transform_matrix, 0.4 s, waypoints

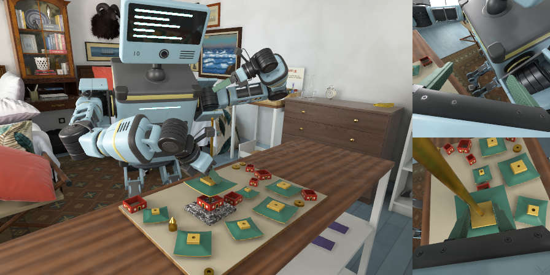R 551 72 131, -24 62 -75, 93 36 0, 46. L 269 212 371, -44 -75 -50, -87 50 1, 110. Base. Camera 1223 -213 477, -89 35 -29, 37 93 2
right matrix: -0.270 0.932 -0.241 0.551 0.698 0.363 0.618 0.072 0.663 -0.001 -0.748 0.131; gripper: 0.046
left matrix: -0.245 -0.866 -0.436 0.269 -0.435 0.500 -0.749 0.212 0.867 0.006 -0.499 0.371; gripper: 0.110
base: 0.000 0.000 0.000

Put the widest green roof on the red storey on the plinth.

right matrix: -0.271 0.932 -0.240 0.551 0.698 0.362 0.618 0.072 0.663 0.000 -0.749 0.083; gripper: 0.039
left matrix: -0.244 -0.866 -0.436 0.269 -0.433 0.500 -0.750 0.212 0.868 0.006 -0.497 0.371
